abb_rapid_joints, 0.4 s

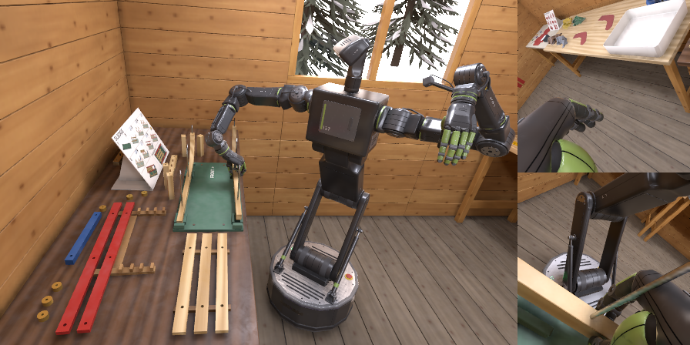R joints 42 82 -71 97 113 -83 -123, 257 -407 68, -3 -1 -100, -64 76 1, 17, tips 15 30 124, 23 62 125, 6 62 125, -10 43 56, -22 42 51. L joints 119 82 -69 114 89 -106 39, 360 399 489, 1 0 -100, -99 -17 -1, 96, tips 15 12 123, 21 -106 124, 4 -106 125, -13 -107 122, -28 -104 102. Torso joints 465. Base. Camera 1340 408 831, -74 -47 -48, -56 82 7
T_ROB_R: MoveAbsJ [41.8,81.8,-70.6,97.2,112.8,-82.6,-123.1], vmax, fine, tool0;
T_ROB_R: g_MoveTo 16.6;
T_ROB_R: Set_thumb [14.6,30.4,124.0];
T_ROB_R: Set_index [23.2,61.9,125.4];
T_ROB_R: Set_middle [5.9,62.2,125.0];
T_ROB_R: Set_ring [-9.9,43.3,56.0];
T_ROB_R: Set_little [-21.8,41.8,50.6];
T_ROB_L: MoveAbsJ [118.9,82.4,-68.5,114.2,89.2,-105.6,38.7], vmax, fine, tool0;
T_ROB_L: g_MoveTo 96.0;
T_ROB_L: Set_thumb [15.1,12.0,123.1];
T_ROB_L: Set_index [21.1,-105.7,124.2];
T_ROB_L: Set_middle [4.0,-106.2,125.3];
T_ROB_L: Set_ring [-12.5,-106.9,121.5];
T_ROB_L: Set_little [-28.1,-104.4,102.2];
Set_torso [465.1];
Set_base [0.0,0.0,0.0];

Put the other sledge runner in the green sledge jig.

T_ROB_R: MoveAbsJ [40.9,80.7,-70.9,95.5,112.9,-81.6,-123.7], vmax, fine, tool0;
T_ROB_R: g_MoveTo 1.8;
T_ROB_R: Set_thumb [17.0,51.8,116.8];
T_ROB_R: Set_index [21.7,51.6,121.4];
T_ROB_R: Set_middle [6.1,51.8,120.2];
T_ROB_R: Set_ring [-10.2,42.7,55.7];
T_ROB_R: Set_little [-21.4,41.8,50.5];
Set_base [0.2,0.0,0.0];
